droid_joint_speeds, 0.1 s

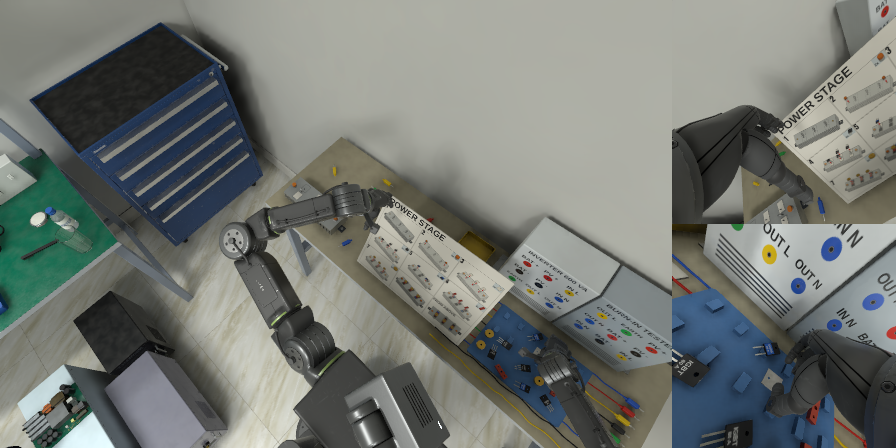R joints 94 54 -116 106 48 -48 70, 558 -231 30, 0 0 -100, 100 5 0, 19, tips 14 18 91, 14 61 92, 6 36 62, -8 34 56, -18 33 50. L joints 145 79 -116 119 89 -81 40, 448 331 312, 0 0 -100, -100 0 0, 81, tips 13 10 103, 18 -89 104, 3 -90 105, -11 -90 102, -24 -88 86. Torso joints 680. Base. Camera 51 18 1211, 29 37 -88, 70 -71 -7

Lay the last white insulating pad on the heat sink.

[-0.10, -0.06, -0.05, -0.07, -0.13, 0.08, 0.12, 0.77, 0.000, 0.000, 0.000, 0.000, 0.000, 0.000, 0.000, 0.000, 0.000, 0.000, 0.000, 0.000, 0.000, 0.000, 0.000, 0.00, 0.00, 0.00, 0.00, 0.00, 0.00, 0.00, 0.00, 0.000, 0.000, 0.000, 0.000, 0.000, 0.000, 0.000, 0.000, 0.000, 0.000, 0.000, 0.000, 0.000, 0.000, 0.000, 0.000, 0.000, 0.000, 0.00]
